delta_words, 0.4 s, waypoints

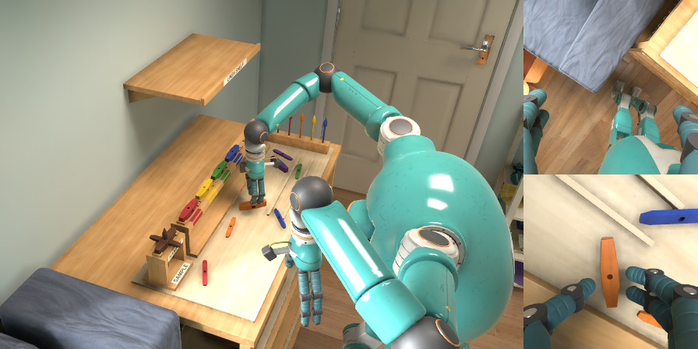R 16 1006 1274, 0 100 -1, 31 -1 -95, 31, tips 0 -25 145, 12 23 147, -12 23 146. L 110 771 683, 0 100 0, -23 0 97, 126, tips 0 75 145, 12 -74 147, -12 -74 147. Base. Camera 1063, 3 59 81, 100 -4 0

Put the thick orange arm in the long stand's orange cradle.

R down 25 away 1 ccw 1 close 12t500506500i500493500m500494500 L right 0 B500500500
